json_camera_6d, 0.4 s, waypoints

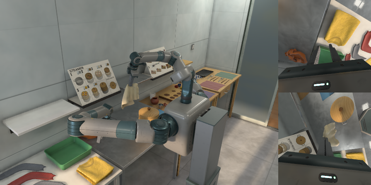R -70 -66 1748, -17 72 67, 30 69 -66, 2. L -285 339 1575, -26 86 43, -17 40 -90, 40. Base. Camera 1126, 1 -92 -40
{"right": {"position": [-0.070, -0.066, 1.748], "rotation": [0.940, -0.084, 0.331, 0.295, 0.687, -0.664], "gripper": 0.002}, "left": {"position": [-0.285, 0.339, 1.575], "rotation": [0.950, 0.310, -0.042, -0.169, 0.397, -0.902], "gripper": 0.040}, "base": [0.000, 0.000, 0.000]}

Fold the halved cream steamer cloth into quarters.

{"right": {"position": [-0.047, -0.123, 1.810], "rotation": [0.864, -0.155, 0.478, 0.407, 0.775, -0.483], "gripper": 0.000}, "left": {"position": [-0.285, 0.339, 1.575], "rotation": [0.950, 0.309, -0.042, -0.169, 0.397, -0.902], "gripper": 0.040}, "base": [0.000, 0.000, 0.000]}
